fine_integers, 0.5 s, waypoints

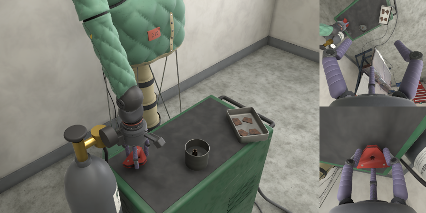R 462 -377 777, 1 0 -100, 77 -63 1, 57. L 563 -88 1344, 0 0 -100, 0 100 0, 102. Camera 1037 -742 1510, -61 50 -61, 66 75 -4
46232,-37746,77742,28335,13435,44,5678,56336,-8835,134392,-9,-31405,-13,10199

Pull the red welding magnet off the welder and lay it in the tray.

48368,-31660,83883,27731,14727,8,4383,56430,-8979,134290,-10,-31403,-12,10198
